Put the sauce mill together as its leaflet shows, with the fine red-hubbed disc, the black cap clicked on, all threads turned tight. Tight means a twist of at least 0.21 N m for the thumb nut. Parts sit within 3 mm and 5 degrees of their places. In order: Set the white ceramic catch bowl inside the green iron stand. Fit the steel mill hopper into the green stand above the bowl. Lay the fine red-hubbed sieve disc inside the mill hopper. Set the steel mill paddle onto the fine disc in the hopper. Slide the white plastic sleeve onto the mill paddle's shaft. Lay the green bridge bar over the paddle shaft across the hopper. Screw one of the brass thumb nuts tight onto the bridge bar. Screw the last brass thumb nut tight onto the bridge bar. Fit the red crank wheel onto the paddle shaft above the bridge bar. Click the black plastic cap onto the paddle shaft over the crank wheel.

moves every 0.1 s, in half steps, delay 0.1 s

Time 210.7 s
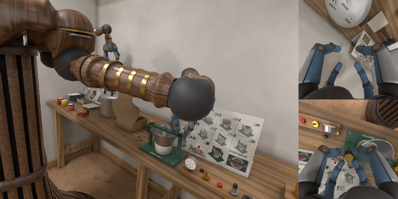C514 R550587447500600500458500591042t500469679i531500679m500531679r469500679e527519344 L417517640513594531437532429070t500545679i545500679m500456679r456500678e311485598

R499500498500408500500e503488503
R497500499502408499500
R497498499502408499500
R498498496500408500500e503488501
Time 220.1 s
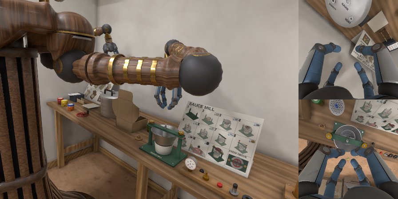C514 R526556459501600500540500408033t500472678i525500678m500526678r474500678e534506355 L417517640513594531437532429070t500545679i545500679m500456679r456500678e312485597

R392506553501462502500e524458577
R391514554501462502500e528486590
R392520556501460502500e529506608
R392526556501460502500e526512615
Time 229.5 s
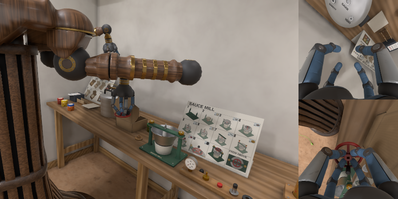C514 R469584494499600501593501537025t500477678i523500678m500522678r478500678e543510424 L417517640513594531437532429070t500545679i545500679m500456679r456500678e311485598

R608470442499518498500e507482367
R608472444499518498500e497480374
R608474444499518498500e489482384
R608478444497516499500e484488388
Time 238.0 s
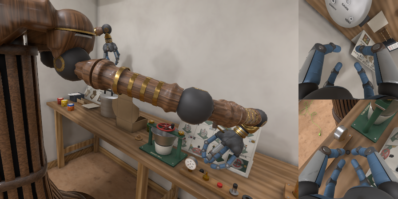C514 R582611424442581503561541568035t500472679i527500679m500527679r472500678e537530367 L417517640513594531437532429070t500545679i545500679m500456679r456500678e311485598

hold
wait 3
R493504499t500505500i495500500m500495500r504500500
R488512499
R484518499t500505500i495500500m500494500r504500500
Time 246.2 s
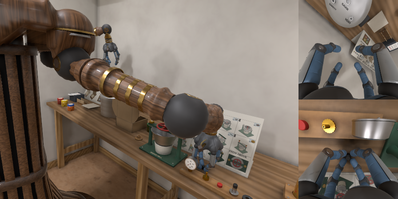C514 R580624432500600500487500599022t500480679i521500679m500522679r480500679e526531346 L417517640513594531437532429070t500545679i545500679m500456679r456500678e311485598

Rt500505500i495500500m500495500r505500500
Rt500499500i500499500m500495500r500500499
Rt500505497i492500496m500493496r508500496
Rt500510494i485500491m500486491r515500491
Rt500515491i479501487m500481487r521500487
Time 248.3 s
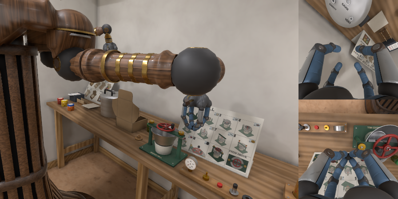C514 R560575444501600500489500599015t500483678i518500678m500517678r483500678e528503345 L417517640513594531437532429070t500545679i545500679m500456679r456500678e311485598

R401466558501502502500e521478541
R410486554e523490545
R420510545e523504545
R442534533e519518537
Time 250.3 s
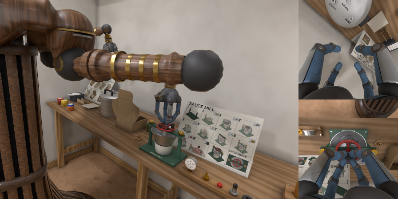C514 R531579463500600500490500599015t500483678i518500678m500517678r483500678e535504358 L417517640513594531437532429070t500545679i545500679m500456679r456500678e311485598

R499510498
R499510498
R499510498
R499510498
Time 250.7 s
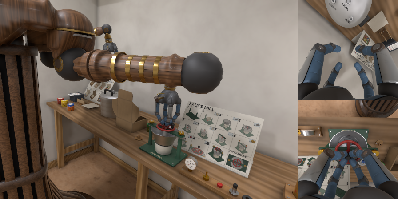C514 R531582463500600500490500599015t500483678i518500678m500517678r483500678e535505358 L417517640513594531437532429070t500545679i545500679m500456679r456500678e311485598

hold
R499498498i481499489r519499489
hold
R499500498
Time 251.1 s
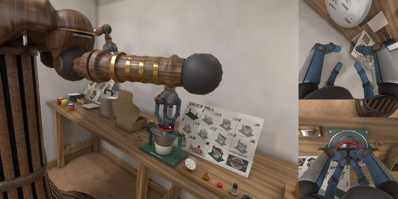C514 R531582463500600500490500599015t500483678i518500678m500517678r483500678e535506359 L417517640513594531437532429070t500545679i545500679m500456679r456500678e311485598

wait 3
Rt500514492i480500488m500481489r520499488
R498504496t500521487i470500480m500472481r529499480
R498508496t500522486i468500478m500470479r531499478
R499512498i468499478r532499478
R499516498
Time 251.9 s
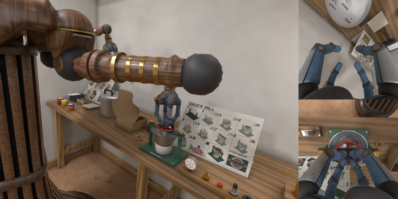C514 R531583463500600500490500599014t500483678i517500678m500517677r483500678e535506358 L417517640513594531437532429070t500545679i545500679m500456679r456500678e311485598

R499520498r531499479
R501524497i468500478m500470479r532500478
R501500497
hold
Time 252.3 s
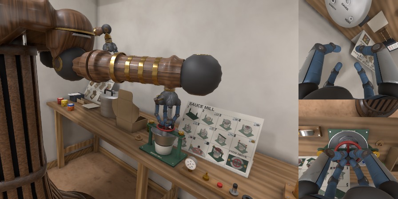C514 R531583463501600500490500599014t500483678i517500677m499517677r483500677e535507359 L417517640513594531437532429070t500545679i545500679m500456679r456500678e312485598

hold
hold
hold
hold
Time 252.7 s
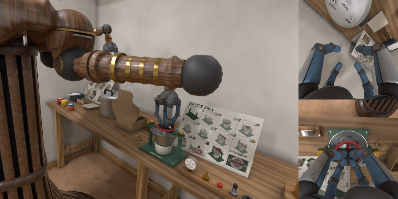C514 R531583463500600500490500599014t500483678i517500678m499517677r483500678e535507359 L417517640513594531437532429070t500545679i545500679m500456679r456500678e312485598

R501498497
R499494498
R499494498
hold
hold
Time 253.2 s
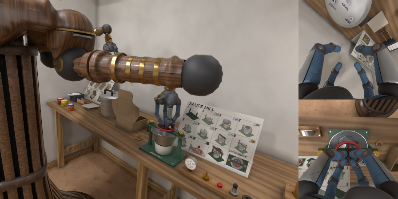C514 R531582463500600500490500599014t500483678i517500678m499517677r483500678e535507359 L417517640513594531437532429070t500545679i545500679m500456679r456500678e311485598

Rt500511493i483500490m500484490r517500490
Rt500499500i499500500m500499500r501500500
Ri501500500m500501500r499500500
Rt500499500i501500500m500501500r499500500
Rt500499499i501500499m500501499r499500499
Rt500498499i502500499m500502499r498500499
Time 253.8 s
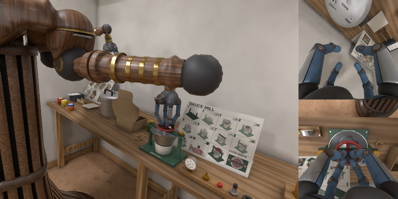C514 R531582463500600500490500599019t500480678i520500678m499519678r481500679e535507359 L417517640513594531437532429070t500545679i545500679m500456679r456500678e311485598

Rt500495500i505500500m500506500r494500500
Rt500495501i506500501
Rm501504501
Rm501502501
hold
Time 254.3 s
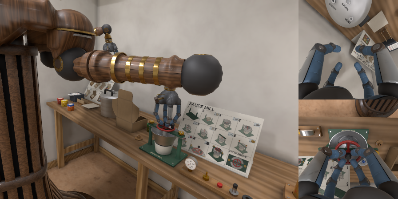C514 R531582463500600500490500599030t500475679i525500679m500525678r475500679e535506358 L417517640513594531437532429070t500545679i545500679m500456679r456500678e311485598

Rt500499500
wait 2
R499488498
R498474496
R491454500503498497500
R482438504506496493500e497464499
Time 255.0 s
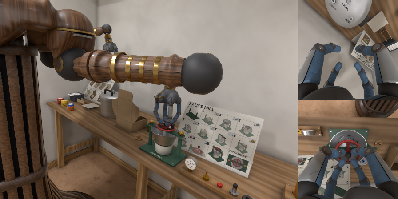C514 R531579463500600500490500600031t500474679i526500679m500525679r475500679e535505358 L417517640513594531437532429070t500545679i545500679m500456679r456500678e311485598

R462426509510490484500e495454498
R443418515514484478500e495452498
R428416520508482490500e502450523
R425416523496482506500e512448551
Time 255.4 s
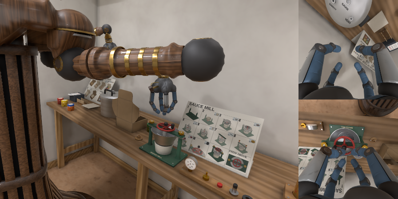C514 R523564465511599508482494598031t500474679i526500679m500525679r475500679e534495357 L417517640513594531437532429070t500545679i545500679m500456679r456500678e311485598

R433428526488484517500e518456569
R446440522485486520500e516466569
R463458515489492514500e512476550
R477474506494496507500
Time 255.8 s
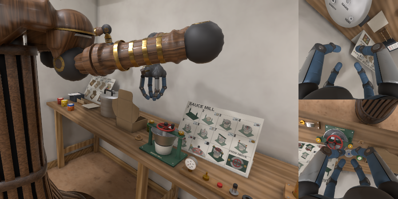C514 R509548471503600502471499596031t500474679i526500679m500525679r475500679e537485369 L417517640513594531437532429070t500545679i545500679m500456679r456500678e312485598

R487488500
hold
hold
hold
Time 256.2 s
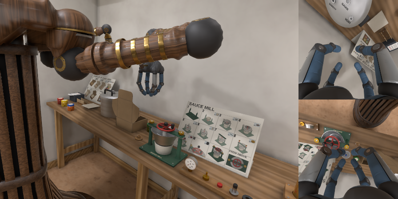C514 R505544472500600500469500595031t500474679i526500679m500525679r475500679e537482373 L417517640513594531437532429070t500545679i545500679m500456679r456500678e311485598

hold
hold
hold
hold
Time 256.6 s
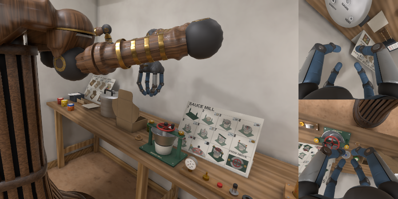C514 R505544472500600500469500595031t500474679i526500679m500525679r475500679e537483373 L417517640513594531437532429070t500545679i545500679m500456679r456500678e311485598

hold
hold
hold
hold
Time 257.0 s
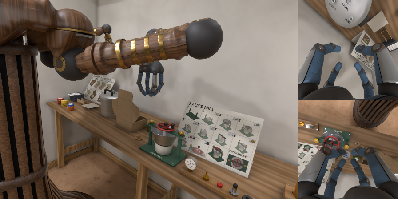C514 R505544472500600500469500595031t500474679i526500679m500525679r475500679e537483373 L417517640513594531437532429070t500545679i545500679m500456679r456500678e311485598

hold
hold
hold
hold
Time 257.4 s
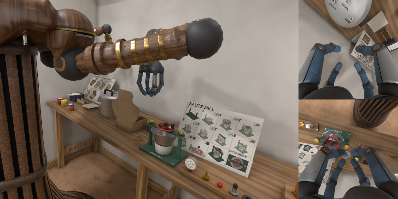C514 R505544472500600500469500595031t500474679i526500679m500525679r475500679e537483373 L417517640513594531437532429070t500545679i545500679m500456679r456500678e311485598

done
